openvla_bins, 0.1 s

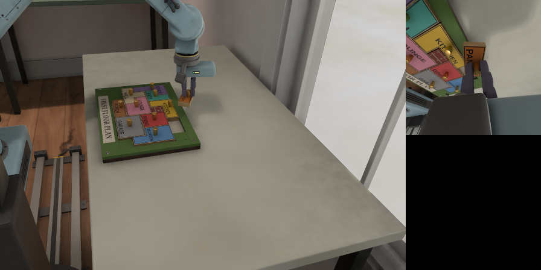R -47 -124 975, -3 82 57, 99 -3 10, 12. Base. Camera 537, 4 -82 -57

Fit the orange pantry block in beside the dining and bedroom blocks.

124 135 118 129 116 120 1 128 128 128
